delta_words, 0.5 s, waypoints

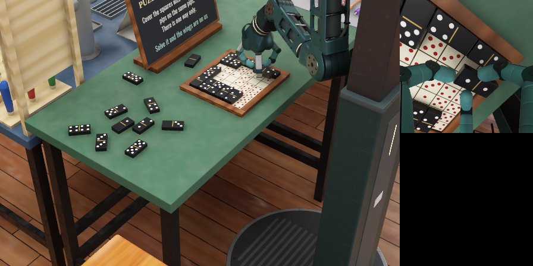R 174 1132 1652, 8 99 7, 85 -4 -53, 33, tips 0 -24 135, 22 13 137, -22 12 137. Base. Camera 1168, 0 64 77, 100 0 0

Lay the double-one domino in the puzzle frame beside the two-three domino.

R down 17 away 4 tipnear 2 cw 2 tipright 1 close 15t500500500i497498498m503498498 B500500500
